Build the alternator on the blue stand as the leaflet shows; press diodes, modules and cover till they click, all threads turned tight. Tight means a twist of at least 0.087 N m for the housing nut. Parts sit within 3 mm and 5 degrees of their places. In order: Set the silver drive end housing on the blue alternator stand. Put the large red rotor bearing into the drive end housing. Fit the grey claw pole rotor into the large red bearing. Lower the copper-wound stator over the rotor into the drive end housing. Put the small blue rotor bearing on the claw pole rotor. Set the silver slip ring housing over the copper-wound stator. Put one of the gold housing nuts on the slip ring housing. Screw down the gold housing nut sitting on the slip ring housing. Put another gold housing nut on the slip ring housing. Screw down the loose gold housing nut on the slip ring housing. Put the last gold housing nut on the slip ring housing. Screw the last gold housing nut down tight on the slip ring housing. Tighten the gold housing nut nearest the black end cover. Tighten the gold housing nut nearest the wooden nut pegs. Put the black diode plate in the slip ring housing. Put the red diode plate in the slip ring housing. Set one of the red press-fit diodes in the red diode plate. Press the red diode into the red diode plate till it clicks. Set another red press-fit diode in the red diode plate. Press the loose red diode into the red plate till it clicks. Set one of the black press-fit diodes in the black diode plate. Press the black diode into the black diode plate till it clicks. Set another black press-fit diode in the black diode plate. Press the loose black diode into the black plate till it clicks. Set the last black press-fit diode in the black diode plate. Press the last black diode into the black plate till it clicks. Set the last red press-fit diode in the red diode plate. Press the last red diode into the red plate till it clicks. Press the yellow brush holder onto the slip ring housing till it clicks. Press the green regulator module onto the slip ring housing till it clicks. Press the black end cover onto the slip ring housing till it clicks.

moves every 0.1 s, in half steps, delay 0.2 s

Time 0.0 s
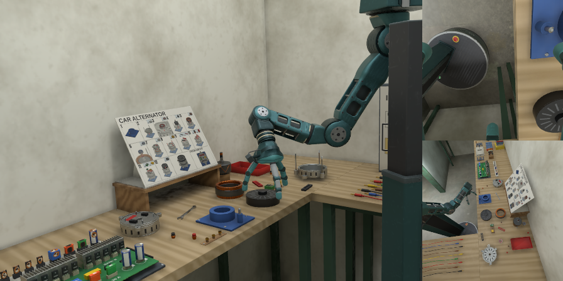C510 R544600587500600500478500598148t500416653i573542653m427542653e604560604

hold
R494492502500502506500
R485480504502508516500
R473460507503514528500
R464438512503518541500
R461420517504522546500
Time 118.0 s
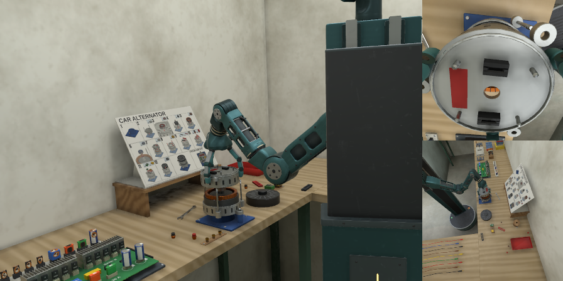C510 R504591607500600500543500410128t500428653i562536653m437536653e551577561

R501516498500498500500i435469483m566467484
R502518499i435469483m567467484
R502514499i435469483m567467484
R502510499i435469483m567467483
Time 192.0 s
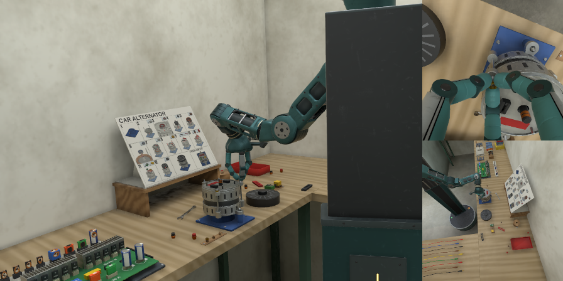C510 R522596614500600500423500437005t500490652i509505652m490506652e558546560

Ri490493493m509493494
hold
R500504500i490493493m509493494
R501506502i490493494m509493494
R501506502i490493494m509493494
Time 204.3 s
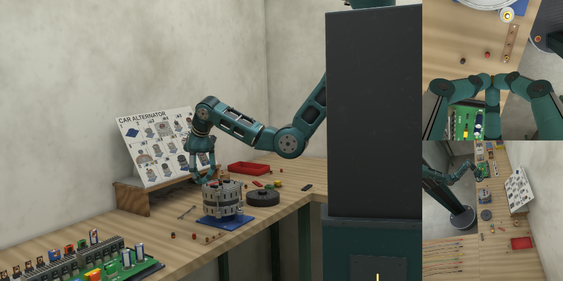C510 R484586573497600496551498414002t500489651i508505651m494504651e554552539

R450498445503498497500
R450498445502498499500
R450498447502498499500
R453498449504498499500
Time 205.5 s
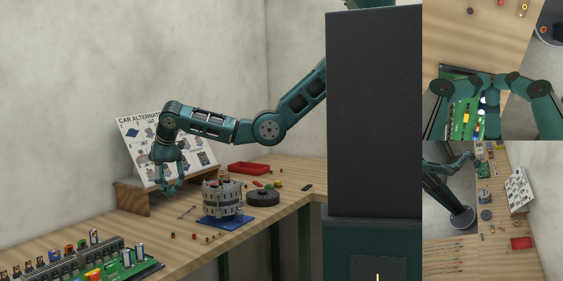C510 R464586550500600500554500416002t500489651i508505651m494504651e538540528

R500506500e498506501
R500518500e498518501
R500532500e498532501
R500542500e500540500
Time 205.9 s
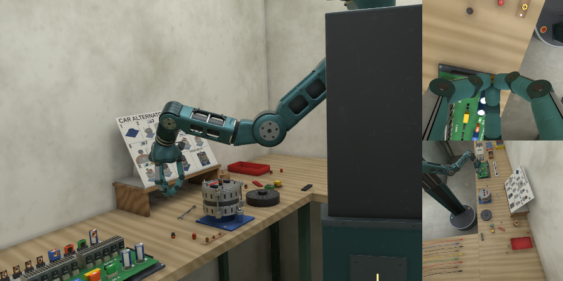C510 R464588550500600500554500416002t500489651i508505651m494504651e538542528

R500550500e500542500
R500550500e500542500
R500544500e500542500
R500540500e500540500
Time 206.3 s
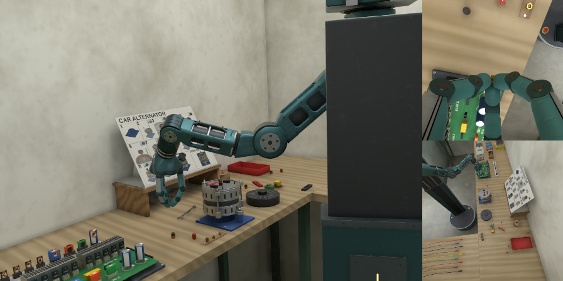C510 R464598550500600500554500416002t500489651i508505651m494504651e538551528

R501540502e500540500
R501540502e500540500
R502536499e500540500
R502536499e500538500
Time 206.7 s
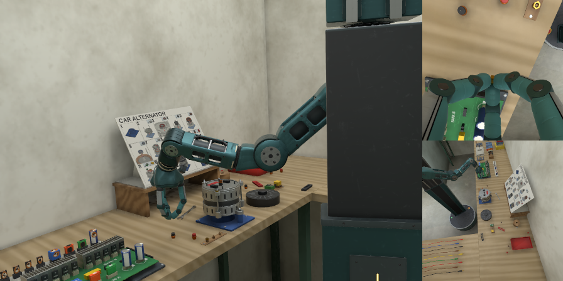C510 R464608550500600500554500416002t500489651i508505651m494504651e538560529

R500536500e500538500
R500538500e498538501
R500538500e498538501
R500538500e500538500
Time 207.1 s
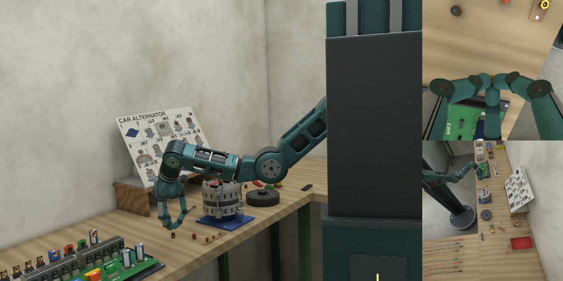C510 R464616550500600500554500416002t500489651i508505651m494504651e538568529

R500534500e498538501
R500526500e498538501
R500514500e498524501
hold
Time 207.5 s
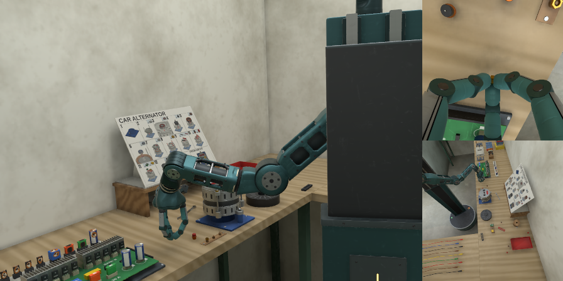C510 R464623550500600500554500416002t500489651i508505651m494504651e538577529

hold
hold
hold
R502514499
R501526498
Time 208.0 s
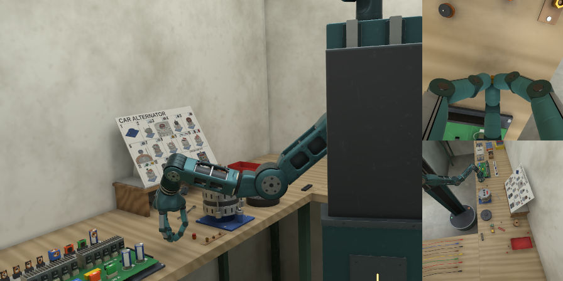C510 R464623550500600500554500416002t500489651i508505651m494504651e538577529

R501530498
R502528499
R502520499
R502512499
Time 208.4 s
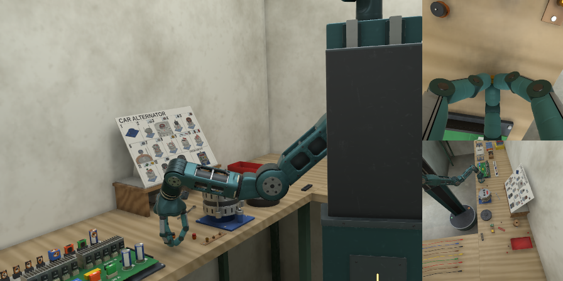C510 R464629549500600500554500416002t500489651i508505651m494504651e539578528

R500506500t500504498i494497497m501498499
hold
hold
Rt500503498i495498497m501498499
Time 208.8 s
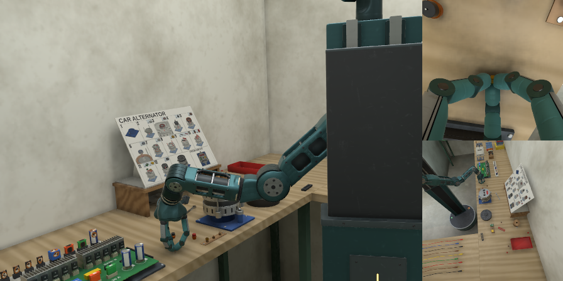C510 R464631549500600500554500416002t500489651i508505651m494504651e539579528

Rt500501500i498499499m500499500
Rt500499500i501500500m499500500
Rt500499500i501501500m499501500
Rt500498500i502501500m498501500
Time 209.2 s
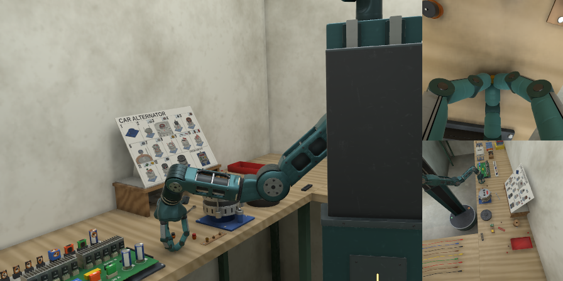C510 R464631549500600500554500416002t500489652i508505651m494504651e539579528

Rt500497500i502501500m497502500
Rt500494500i505503500m493504501
Rt500489500i510506500m488507501
Rt500490501
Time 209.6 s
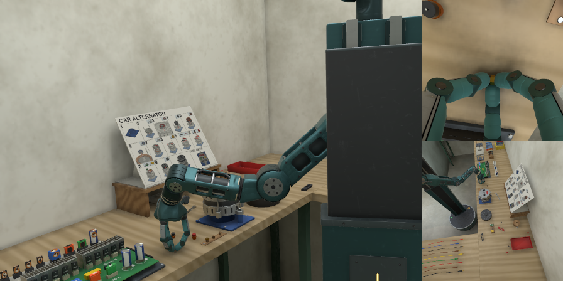C510 R464631549500600500554500416008t500486652i511506652m492505651e539579528

Rt500494501i507504501m492505501
hold
Rt500498501
hold
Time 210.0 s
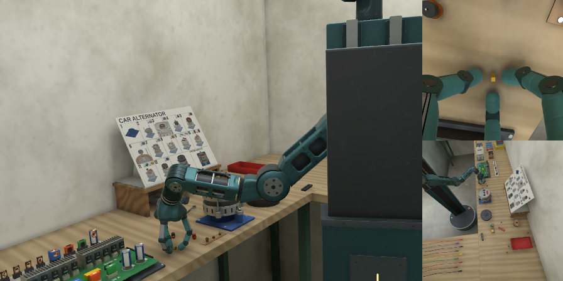C510 R464631549500600500554500416029t500477652i520511652m481511652e539579528

R500500500i501501500
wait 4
R494500500
R487500499
R485500500t500499500
R486500502
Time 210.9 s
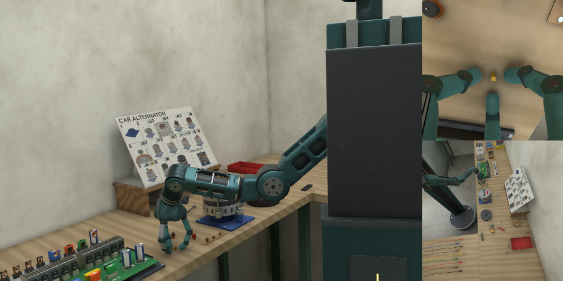C510 R463631549500600500554500416032t500476653i521512652m480512652e538577528

R488500503
R491500505
Rt500501500
hold
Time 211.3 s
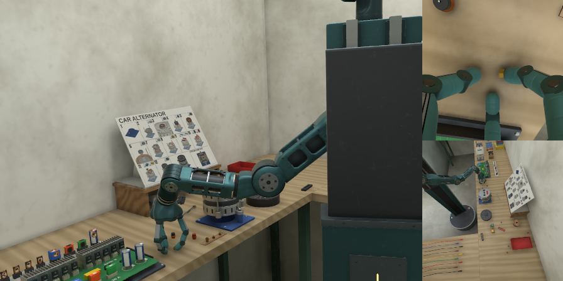C510 R461631550500600500554500416032t500475653i521512652m480512652e536574529

R500500500
hold
R500498500
R502490499
R504478499
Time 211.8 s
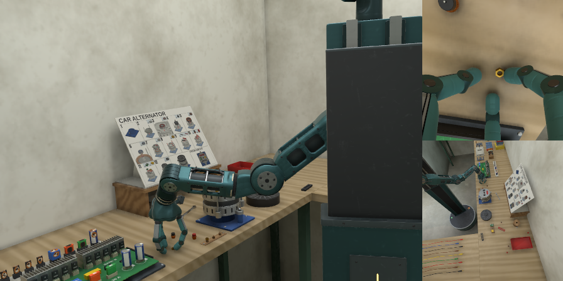C510 R460631550500600500554500416032t500476653i521512652m480512652e535574529

R509468504
R515464508
R515468510
R512474507
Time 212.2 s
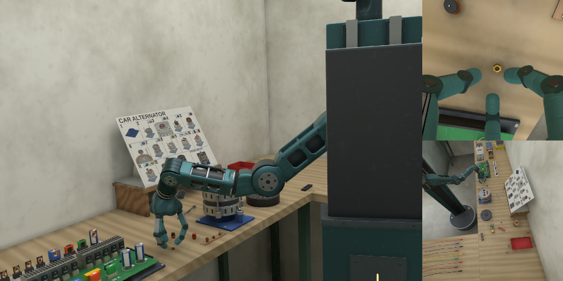C510 R462624551500600500554500416032t500476653i521512652m479512652e537576529

R507484504
hold
hold
hold
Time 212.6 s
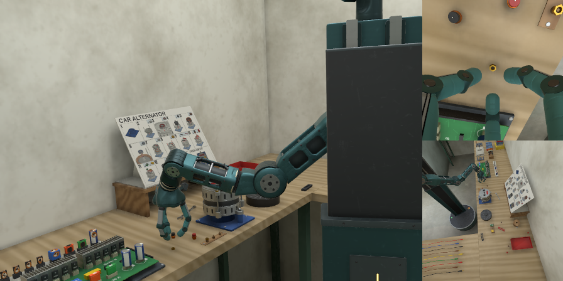C510 R464621552500600500554500416032t500476653i521512652m479512652e538577530

Rt500499500m499501500
Rt500491503i507504503m492505503
Rt500472505i524514505m475514505
Rt500457503i541524503m459524503
Rt500450498i544526498m456525498
Rt500465495i532519495m468518495
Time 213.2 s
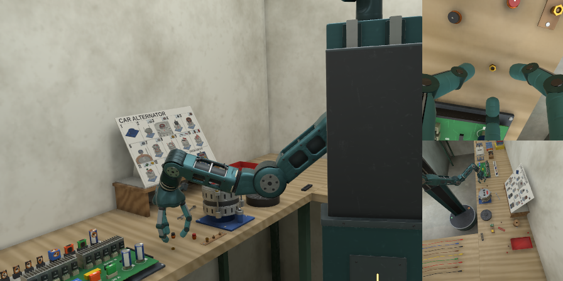C510 R464621552500600500554500416079t500451658i541524658m459524658e537576530

Rt500480495
hold
hold
Rt500506500i499499499m501499499
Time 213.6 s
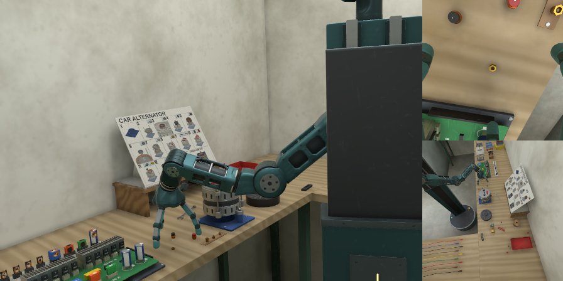C510 R464621552500600500554500416148t500416653i572542653m428542653e537576530

R500502500t500518500i493496500m507496500
Rt500514500i490494500m510494500
Rt500509500i490494500m510494500
Rt500504500i491495500m509495500
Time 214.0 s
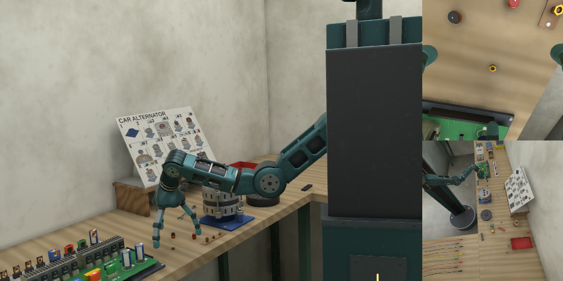C510 R464621552500600500554500416133t500430653i566538653m434538653e537576530

Ri491495500m509495500
Rt500504500i490494500m509495500
Rt500505500i490494500m509495500
Rt500507500i490494500m509495500
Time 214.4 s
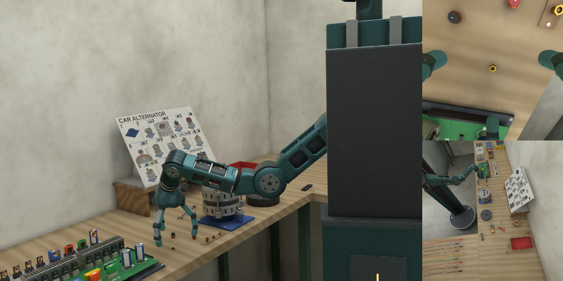C510 R464621552500600500554500416113t500434653i555532653m445532653e537576530

Rt500508500i490494500m510494500
Rt500508500i490494500m510494500
Rt500508499i490494496m510494498
Rt500508500i490494491m510494493
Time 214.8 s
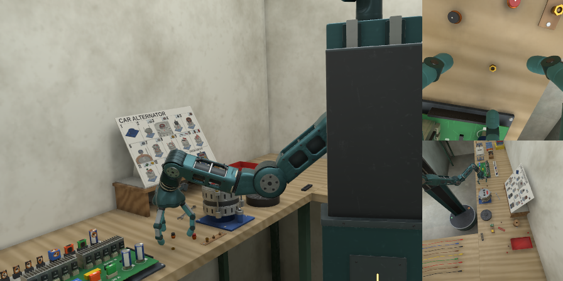C510 R464621552500600500554500416089t500443653i543525653m456526653e537576530

Rt500508500i490494488m510494489
Rt500510498i489494487m511494486
Rt500512492i490494491m510494489
Rt500512488i491495495m509495494
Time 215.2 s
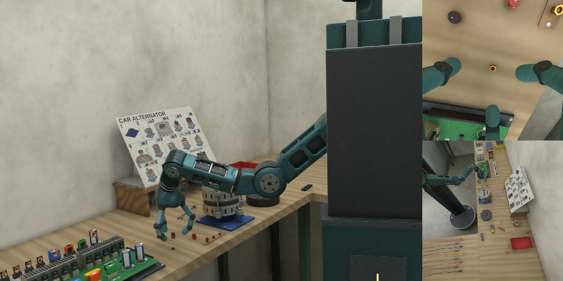C510 R464621552500600500554500416062t500453652i530517641m469518642e537576530

Rt500512487i492495499m509495498
Rt500511491i495497500m505497500
Rt500509495i496498500m504497500
Rt500506498i497498500m504498500
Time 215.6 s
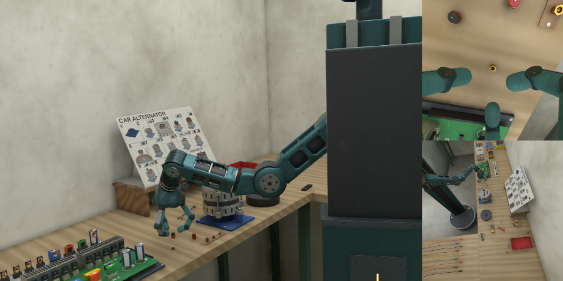C510 R464621552500600500554500416036t500468638i520512637m479512637e537576530

Rt500505500
Rt500504500i498499500
Rt500506500
Rt500504498i495497497m505497497
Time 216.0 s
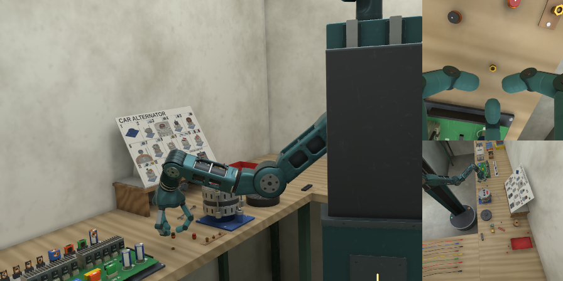C510 R464621552500600500554500416027t500476637i517510637m483510637e537576530

Rt500502500i499500500m501500500
Rt500502499i497498499m503498499
Rt500501501i502501501m498501501
R500502500
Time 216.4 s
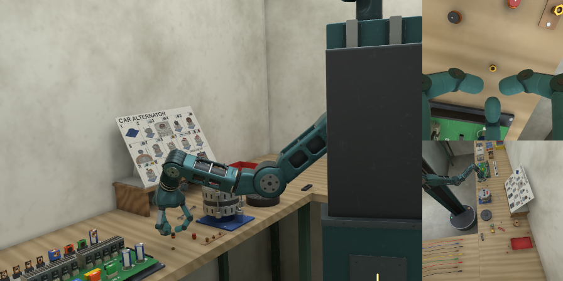C510 R464621552500600500554500416019t500480636i515508636m485508636e537576530

hold
R500504500
hold
R500504500
hold
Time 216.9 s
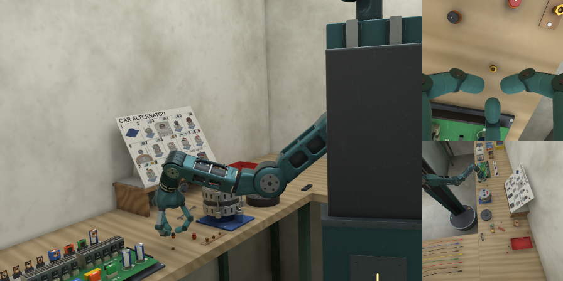C510 R464622552500600500554500416022t500481637i516509636m484509636e538577530

R502504499
R502504499498498499500
hold
R499502502500500500500
